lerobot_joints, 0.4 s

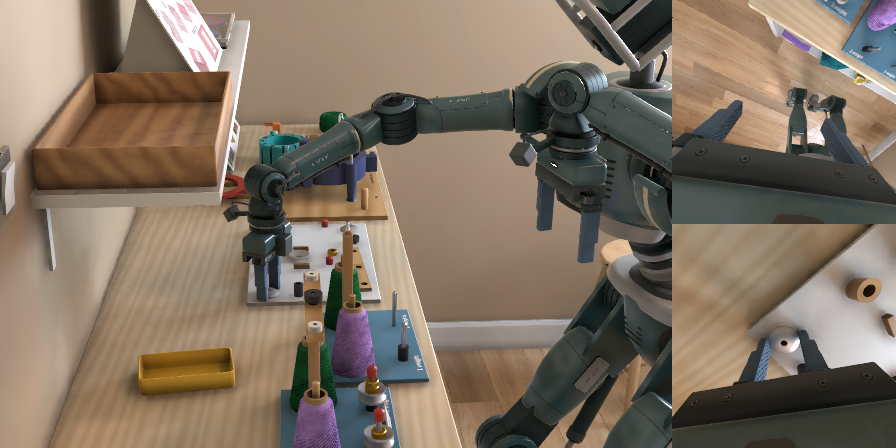R joints 85 26 -104 48 -82 75 -119, 613 -254 21, 0 0 -100, -63 -78 0, 41. L joints 127 71 -93 125 -61 109 -122, 307 286 301, 0 0 -100, 0 -100 0, 110. Torso joints 338. Base. Camera 962 1451 830, -25 -90 -36, -96 27 0
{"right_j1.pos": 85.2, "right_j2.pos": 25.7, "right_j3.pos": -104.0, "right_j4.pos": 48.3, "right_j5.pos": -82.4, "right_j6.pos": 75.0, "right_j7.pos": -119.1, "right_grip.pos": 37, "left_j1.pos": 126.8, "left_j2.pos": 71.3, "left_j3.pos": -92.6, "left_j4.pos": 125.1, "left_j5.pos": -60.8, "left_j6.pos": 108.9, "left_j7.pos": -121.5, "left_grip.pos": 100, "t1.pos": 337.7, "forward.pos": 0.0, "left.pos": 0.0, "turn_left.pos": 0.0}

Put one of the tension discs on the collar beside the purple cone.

{"right_j1.pos": 87.7, "right_j2.pos": 27.0, "right_j3.pos": -103.6, "right_j4.pos": 51.0, "right_j5.pos": -82.2, "right_j6.pos": 77.2, "right_j7.pos": -118.4, "right_grip.pos": 30, "left_j1.pos": 126.8, "left_j2.pos": 71.4, "left_j3.pos": -92.6, "left_j4.pos": 125.2, "left_j5.pos": -60.8, "left_j6.pos": 108.9, "left_j7.pos": -121.5, "left_grip.pos": 100, "t1.pos": 337.7, "forward.pos": -0.1, "left.pos": 0.3, "turn_left.pos": 0.0}
